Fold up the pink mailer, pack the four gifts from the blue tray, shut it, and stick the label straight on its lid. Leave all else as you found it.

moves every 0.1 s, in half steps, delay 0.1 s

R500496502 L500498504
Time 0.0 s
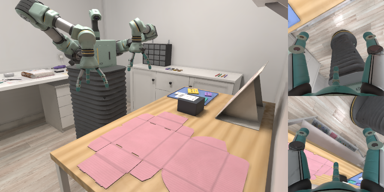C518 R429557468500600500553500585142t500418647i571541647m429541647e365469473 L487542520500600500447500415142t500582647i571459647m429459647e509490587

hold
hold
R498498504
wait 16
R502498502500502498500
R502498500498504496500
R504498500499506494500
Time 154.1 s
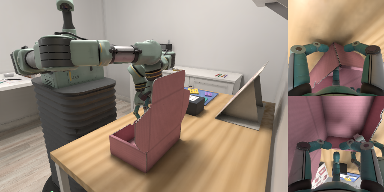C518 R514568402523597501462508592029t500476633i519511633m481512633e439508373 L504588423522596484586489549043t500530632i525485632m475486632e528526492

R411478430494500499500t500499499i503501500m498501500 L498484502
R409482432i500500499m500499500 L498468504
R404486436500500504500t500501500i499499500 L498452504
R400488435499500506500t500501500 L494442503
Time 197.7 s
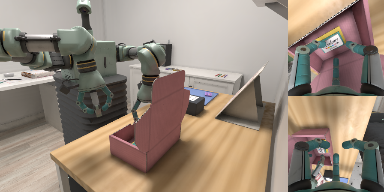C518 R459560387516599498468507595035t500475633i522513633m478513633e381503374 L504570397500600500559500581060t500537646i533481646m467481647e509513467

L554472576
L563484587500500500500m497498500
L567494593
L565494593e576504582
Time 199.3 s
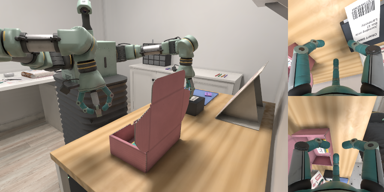C518 R459560388516599498468507595035t500475633i522513633m478513633e380503374 L551566461500600500555500584069t500543646i536479646m464479647e548511531

L574498602500492500500
L574496602500492500500
L572498602500492500500
L572498602500492500500
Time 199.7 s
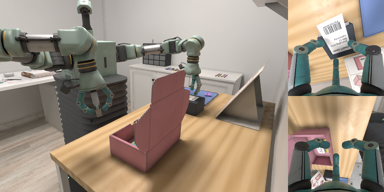C518 R459560388516599498468507595035t500475633i522513633m478513633e380503374 L563565477500600500551500586069t500543646i536479646m464479647e549511544

L572498600500492498500
L568496596500492498500
L547496567
hold
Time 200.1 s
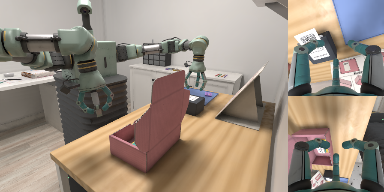C518 R459560388516599498468507595035t500475633i522513633m478513633e381503374 L576565496500600499547500588069t500543646i536479646m464479647e547512560

hold
L498498500
hold
L501498506
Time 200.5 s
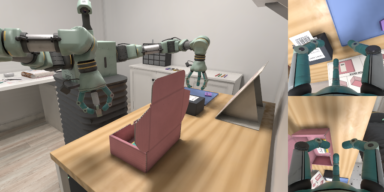C518 R459560388516599498468507595035t500475633i522513633m478513633e381503374 L577566497500600500547500588069t500543646i536479646m464479647e547512561

L523498535500496500500
L549496569500494500500
L567496593500492500500
L572496602500492500500
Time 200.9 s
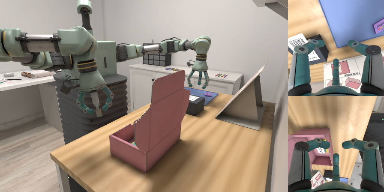C518 R459560388516599498468507595035t500475633i522513633m478513633e381503374 L584565506500600500544500590069t500543646i536479646m464479647e546512566

L574498602500492500500
L572500600500492500500
L567510591500492498500
L560522583502494498500
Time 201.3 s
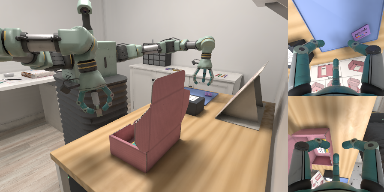C518 R459560388516599498468507595035t500475633i522513633m478513633e381503374 L597566524499600499540501592069t500543646i536479646m464479647e544513571

L554530578502494498500
L552532576502494498500
L552532576500494498500
L549530569500494498500
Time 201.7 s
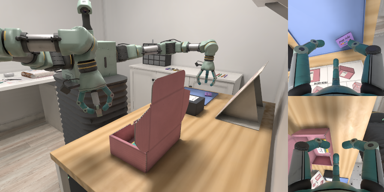C518 R459560388516599498468507595035t500475633i522513633m478513633e381503374 L607572538500600500536500593069t500543646i536479646m464479647e545516572

L533520548
L514508524
hold
hold
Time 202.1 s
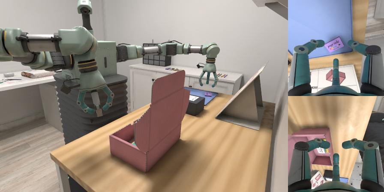C518 R459560388516599498468507595035t500475633i522513633m478513633e381503374 L611575544500600500535500594069t500543646i536479646m464479647e545517570

hold
L498496500500500500500
hold
L498508496m499500500
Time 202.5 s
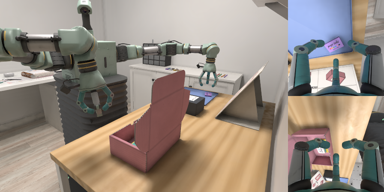C518 R459560388516599498468507595035t500475633i522513633m478513633e381503374 L611575544500600500535500594069t500543646i536479646m464479647e545517570

L501530488
L504550482
L506560481
L506558485
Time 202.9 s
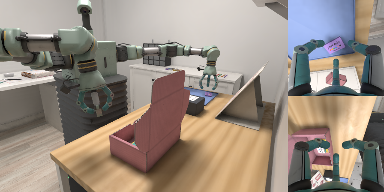C518 R459560388516599498468507595035t500475633i522513633m478513633e381503374 L612582542500600500535500594069t500543646i536479646m463479647e546519568

L501552490
L498538498
L496520500
hold
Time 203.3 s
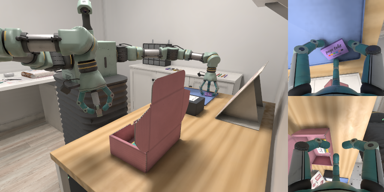C518 R459560388516599498468507595035t500475633i522513633m478513633e381503374 L613591541500600500535500594069t500543646i536479646m463479647e547524565

L496498500500500500500
Lt500493500i493504500m507504500
Lt500489500i490506500m510505500
Lt500489500i490506500m511505500
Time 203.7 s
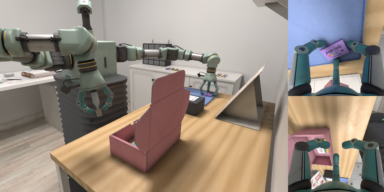C518 R459560388516599498468507595035t500475633i522513633m478513633e381503374 L613591540500600500535500594059t500537646i532482646m467481646e547525565

Lt500489500i491505500m510505500
Lt500499500i498501499m503501499
Lt500496498i491505497m509505497
Lt500492496i485508493m516509493
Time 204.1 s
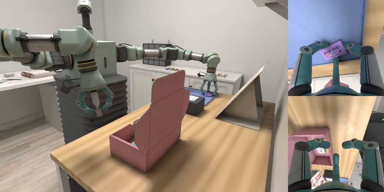C518 R459560388516599498468507595035t500475633i522513633m478513633e381503374 L613591540500600500535500594049t500531646i528485646m471483646e547525565

Lt500490497i484508494
hold
Lt500492497i485506495m515507495
hold
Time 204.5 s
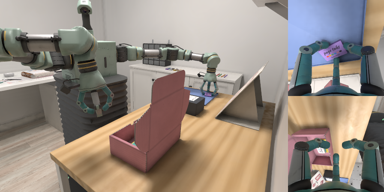C518 R459560388516599498468507595035t500475633i522513633m478513633e381503374 L613591540500600500535500594046t500530646i527486646m472485645e547525565

Lm515506495
L496490500
L496480500
L496458500
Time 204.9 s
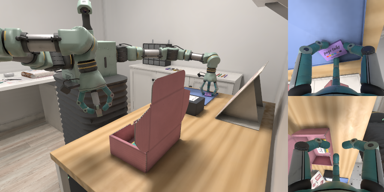C518 R459560388516599498468507595035t500475633i522513633m478513633e381503374 L613590540500600500535500594046t500530645i527486646m472485645e547524565

L496428502
L496422502i484505495
L496446502
L496478500
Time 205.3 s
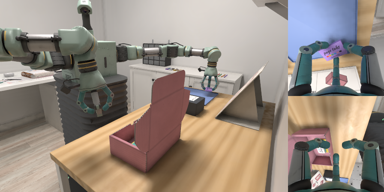C518 R459560388516599498468507595035t500475633i522513633m478513633e381503374 L613580541500600500535500594046t500530645i527485646m472485645e547520565

hold
hold
hold
L471480469500502500500i484505494m516506495
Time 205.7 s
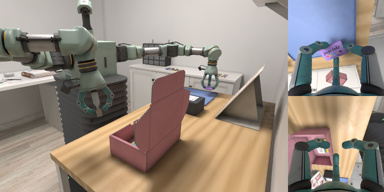C518 R459560388516599498468507595035t500475633i522513633m478513633e381503374 L613579541500600500535500594046t500530645i527485646m472485646e547519565

L448462436500506500500
L429448412500508500500
L425446410500508500500
L425448410500506500500
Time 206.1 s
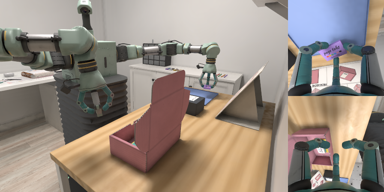C518 R459560388516599498468507595035t500475633i522513633m478513633e381503374 L604572528500600500538500592046t500530645i527485646m471484646e546516568

L425450408500506500500t500493498m517505494
L424464404498508502500e505476470
L420480401498508502500e508484463
L418492399500508502500
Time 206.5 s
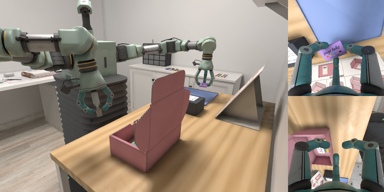C518 R459560388516599498468507595035t500475633i522513633m478513633e381503374 L591566510500600500542500591046t500529645i527485646m472484646e546512565

L418496399500508500500
L418496399500508500500
L418496399498508500500
L416496397500508502500
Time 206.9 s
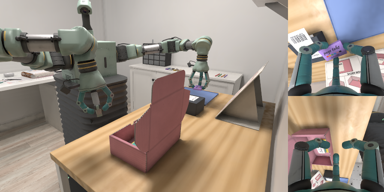C518 R459560388516599498468507595035t500475633i522513633m478513633e381503374 L577566492500600500547499589046t500529645i527485646m472484646e548511556

L418496397500510502500
L418496397500510502500
L418494399498508500500
L418494399498508500500t500494498i483505494m517505494
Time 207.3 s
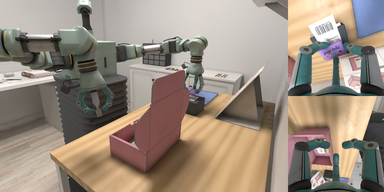C518 R459560388516599498468507595035t500475633i522513633m478513633e381503374 L563565473500600500551500586046t500529645i527485646m472484646e549511542

L418496399498508500500
L418496399500508500500
L418496399500508500500m518505494
L418496399500508500500
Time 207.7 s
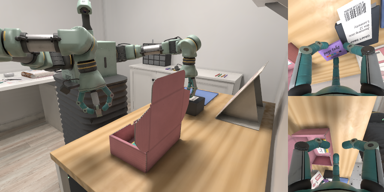C518 R459560388516599498468507595035t500475633i522513633m478513633e381503374 L548565455500600501555499583046t500529645i527485646m472484646e547511525

L420498401498508502500
L424498404498506502500
L425498408
L427498410i482504494
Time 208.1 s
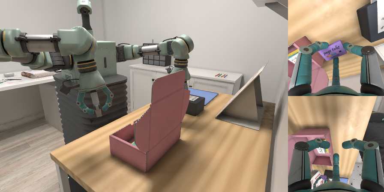C518 R459560388516599498468507595035t500475633i522513633m478513633e381503374 L535565437499600500559500581046t500529645i527485646m472484646e541511507

L427498412
L429498412
L429498412
L429498410t500495499
